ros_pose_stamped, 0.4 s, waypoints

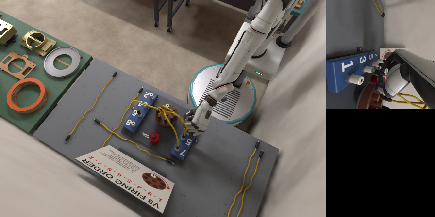R 689 -142 111, 36 -64 -68, 87 49 0, 0, tips 24 51 153, 26 81 156, 9 64 89, -14 61 79, -31 59 72. Base. Camera 1005 -84 1129, -32 -18 -93, -48 88 -1
pose: {position: {x: 0.6892, y: -0.1420, z: 0.1106}, orientation: {x: 0.463, y: 0.791, z: -0.201, w: 0.344}}
gripper: {position: 0.0000}
thumb: {thumb_x: 0.0242, thumb_y: 0.0515, thumb_z: 0.1528}
index: {index_x: 0.0259, index_y: 0.0806, index_z: 0.1557}
middle: {middle_x: 0.0090, middle_y: 0.0642, middle_z: 0.0889}
ring: {ring_x: -0.0142, ring_y: 0.0607, ring_z: 0.0792}
little: {little_x: -0.0313, little_y: 0.0591, little_z: 0.0724}
base: {forward: 0.0000, left: 0.0000, turn_left: 0.000}

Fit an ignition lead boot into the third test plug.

pose: {position: {x: 0.6848, y: -0.1366, z: 0.1132}, orientation: {x: 0.450, y: 0.750, z: -0.233, w: 0.425}}
thumb: {thumb_x: 0.0263, thumb_y: 0.0654, thumb_z: 0.1469}
index: {index_x: 0.0288, index_y: 0.0658, index_z: 0.1477}
middle: {middle_x: 0.0091, middle_y: 0.0642, middle_z: 0.0888}
ring: {ring_x: -0.0147, ring_y: 0.0604, ring_z: 0.0793}
little: {little_x: -0.0304, little_y: 0.0591, little_z: 0.0731}
base: {forward: 0.0001, left: 0.0000, turn_left: 0.000}
